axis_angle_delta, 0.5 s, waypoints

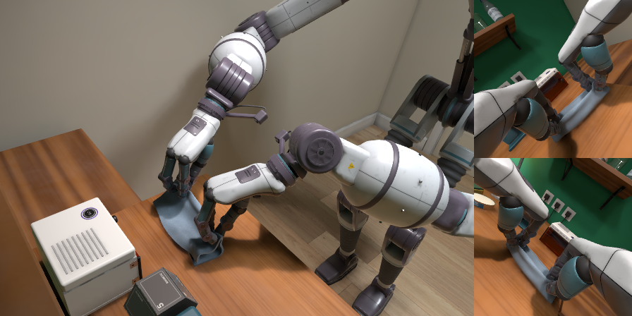R 764 -188 815, 20 0 -98, 95 24 20, 1, tips 21 43 154, 30 64 155, 5 64 154. L 779 -51 816, 28 -4 -96, -90 35 -28, 0, tips 21 -45 154, 31 -65 156, 6 -64 155. Camera 1100 324 1377, -55 -57 -61, -77 63 9

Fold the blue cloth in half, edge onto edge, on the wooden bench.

right position: -3.6 0.3 -2.3; rotation: -0.46 -0.30 0.83 0.8; gripper: 0.0; thumb: 0.1 1.4 -0.4; index: 0.0 -0.8 -0.3; middle: 0.1 -0.2 -0.1
left position: -3.5 0.4 -2.2; rotation: 0.43 -0.90 -0.01 0.6; thumb: 0.1 -1.5 -0.4; index: -0.1 1.0 -0.4; middle: 0.0 0.3 -0.1
